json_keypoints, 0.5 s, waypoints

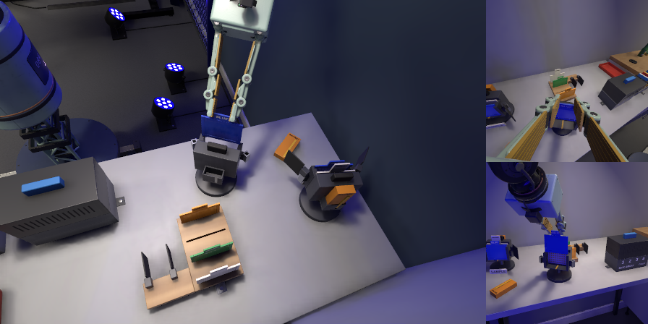R 631 -599 247, -41 -65 -64, -85 53 0, 37. Camera 491 -982 714, 25 44 -86, 94 -34 10
{"arm": {"points": [680.0, -521.6, 324.8, 655.4, -614.4, 247.4, 607.5, -584.4, 247.4]}}

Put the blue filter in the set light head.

{"arm": {"points": [680.8, -521.3, 318.4, 652.2, -611.5, 240.9, 612.3, -586.5, 240.8]}}
